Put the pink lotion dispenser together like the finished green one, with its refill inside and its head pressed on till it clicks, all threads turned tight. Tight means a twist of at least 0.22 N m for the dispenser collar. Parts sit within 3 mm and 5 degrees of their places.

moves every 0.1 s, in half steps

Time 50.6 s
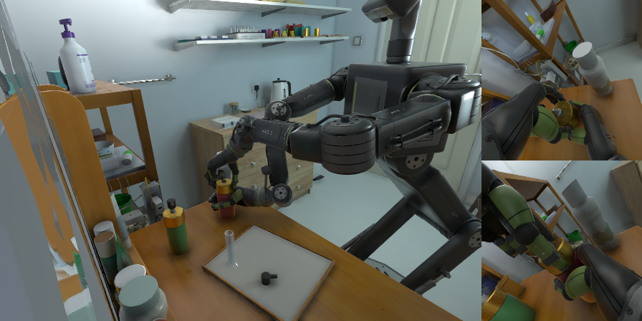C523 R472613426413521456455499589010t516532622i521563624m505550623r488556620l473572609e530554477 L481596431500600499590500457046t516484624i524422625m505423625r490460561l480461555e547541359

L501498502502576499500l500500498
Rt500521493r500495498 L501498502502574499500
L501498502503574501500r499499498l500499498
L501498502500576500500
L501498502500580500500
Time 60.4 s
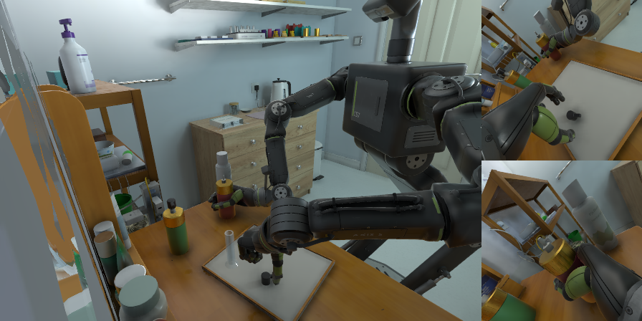C523 R472613426413521456455500589009t515532622i521563624m505550623r488555620l473572609e530554477 L508611358500600500547500412062t515492624i523415626m506415626r490460566l479461560e589549322

L501506506t500495500i500504500m500505500
L502516511
L502524508t500495500i500504500m500505500
L502528503t500496500i500505500m501505500
L501524502t499496500i500505500m501506500
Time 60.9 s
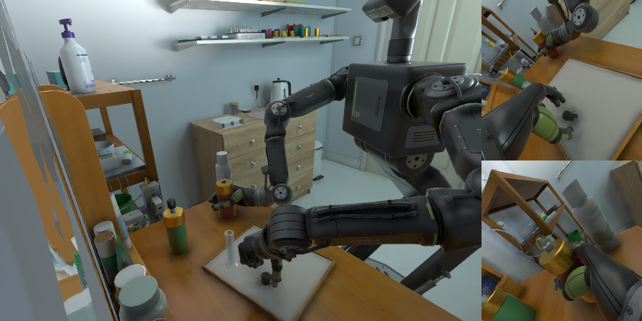C523 R472613426413521456455500589009t515532622i521563624m505550623r488555620l473572609e530554477 L508617359500600500547500412051t516486624i523420626m506421626r490460566l479461560e588551323

L501514502t499496500i500505500m500506500
L504506502t500496500i500506500m500506500
Lt500496500i500506500m500506500
Lt500496500i500506500m500506500
L501496502t500496500i500506500m500506500
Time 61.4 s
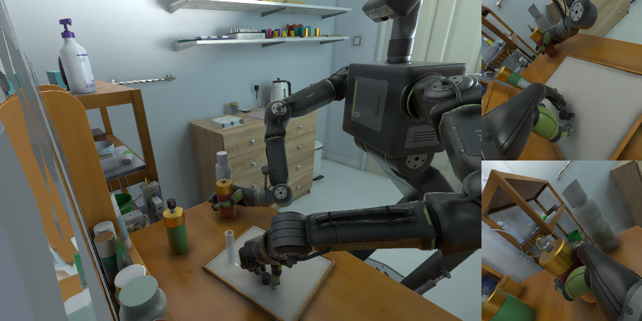C523 R472613426413521456455500589009t515532622i521563624m505550623r488555620l473572609e530554477 L508619359500600500547500412037t515481624i523428626m507430626r490460566l479461560e588552324

Lt500496500i500506500m500506500
Lt500495500i500506500m500506500
Lt500495500i500506500m500506500
Lt500495500i500506500m500506500
Lt500495500i500506500m500506500
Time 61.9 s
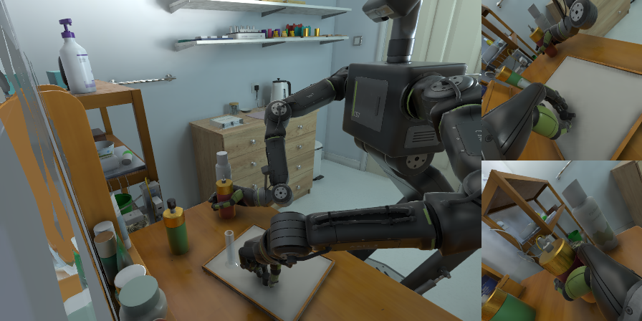C523 R472613426413521456455500589009t515532622i521563624m505550623r488555620l473572609e530554477 L508619359500600500547500412019t515474625i523438626m506440626r490460566l479461560e588552324

Lt500495500i500506500m500506500
L501498502t500500499i500507499m500501499
Lt500492498i500504498m500504497r500500499l500500499
Lt501484495i499505497m499507496r500500497l500500497
Lt502480495i498505498m499508497
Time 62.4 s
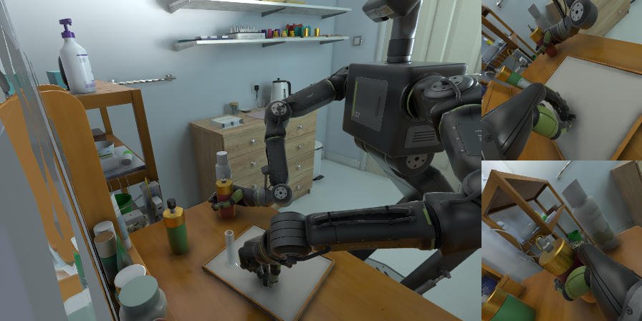C523 R472613426413521456455500589009t515532622i521563624m505550623r488555620l473572609e530554477 L508619359500600500547500412015t515473624i524443625m507443625r490460565l479461558e588552324

L502494503t502485496m499506497r500500497l501500497
L502476503m500507497r500500497l501499498
L500454507i499508497r500500497l501499498
L489434534t501486496r500500497l500500498
L476426567t500485496m499508497r500500497l500500498
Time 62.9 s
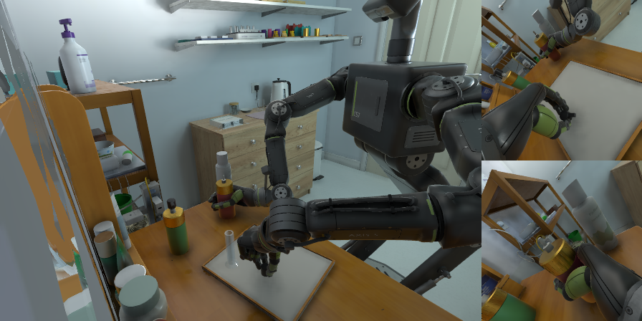C523 R472613426413521456455499589009t515532622i521563624m505550623r488555620l473572609e530554477 L507611362500600500548500412014t516472624i524442626m507442626r491460560l479460555e587550323

L467432595l500500498e449484520
L463442609500502500500r499499498l500499498e436486530
L462448614t501485496e431488537
L460448615498502501500e426484545
L462448614r500499499l500499499
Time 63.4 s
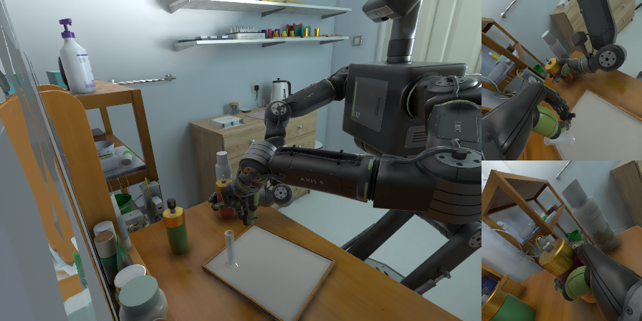C523 R472613426413521456455500589009t515532622i521563624m505550623r488555620l473572609e530554477 L497595390500600500546500411014t515472624i524442625m506443626r490460558l479459552e571545331

L462446614
L461446612
L459446613r500499499
L461448612498502501500e434470582
L464454606e440470585
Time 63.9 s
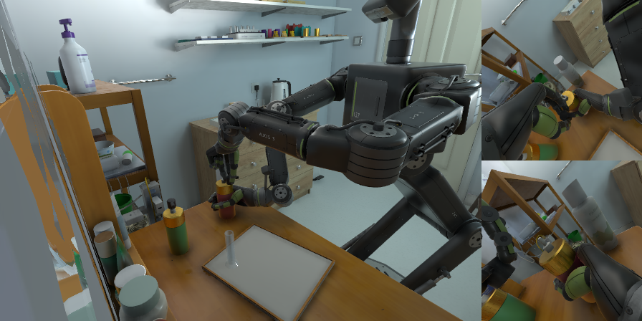C523 R472613426413521456455500589009t515532622i521563624m505550623r488555620l473572609e530554477 L486582420500600499546499411014t515472624i524442625m506443626r490458556l478458551e551540350

L475476577t501484495m500508496r500498499e461486564
L488498544t502482495i498508497m500509496e480500537
L498506517t502481494i498509496m500510495e494502513
hold
hold
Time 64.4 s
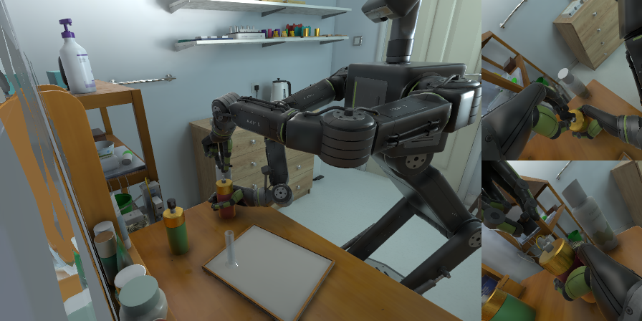C523 R472613426413521456455500589009t516532622i521563624m505550623r488555620l473572609e530554477 L482580431500600498545499411014t515471624i524443625m506443626r490457556l478458551e546537359

Li498509497
L501498502
L498504501
L497508502
L495510503
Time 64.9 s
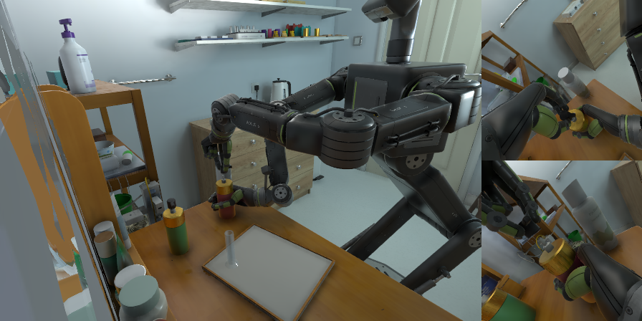C523 R472613426413521456455500589009t516532622i521563624m505550623r488555620l473572609e530554477 L481580431500600499545499411014t516471624i524442625m506443626r490457556l478458551e546538360

L495508503
L498504501
hold
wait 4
L503498501
hold
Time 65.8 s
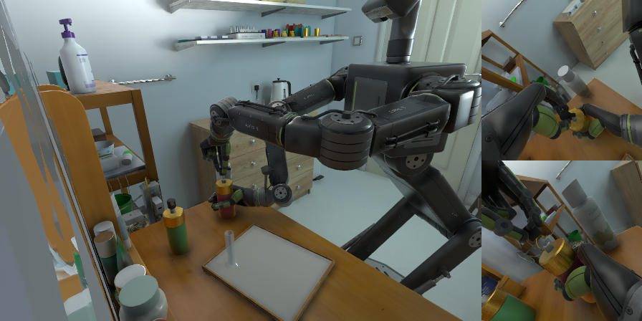C523 R472613426413521456455500589009t516532622i521563624m505550623r488555620l473572609e530554477 L480582431500600499545499411014t516471624i524442625m506443626r490457556l478458551e546539360

hold
hold
L504504502t502474491i497513495m499513494
L504508502t502472490i497514495m499513493
L504514502m499514493
L504518502
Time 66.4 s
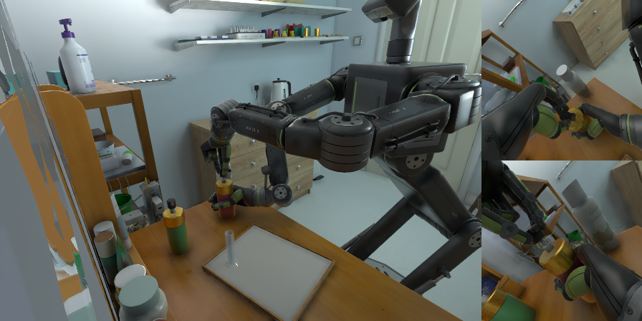C523 R472613426413521456455500589009t516532622i521563624m505550623r488555620l473572609e530554477 L480584432500600499545499411013t515471624i523443625m506443625r490457556l478458551e546540360

L503524501
L501528502
L501528502
hold
L503512501
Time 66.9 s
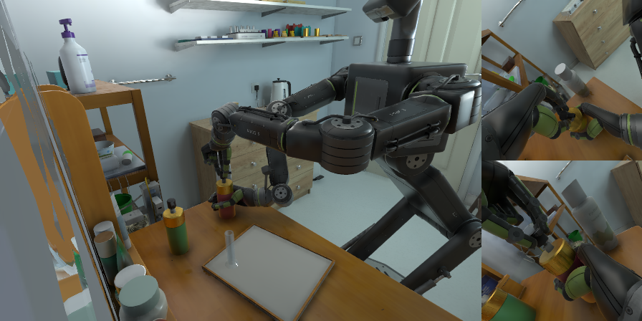C523 R472613426413520456455500589009t515532622i521563624m505550623r488555620l473572609e530554477 L481586432499600499546500411013t515472624i523443625m506444625r490457556l478458551e546541361

L503504501
L501498502
L501496502
L503496501
hold
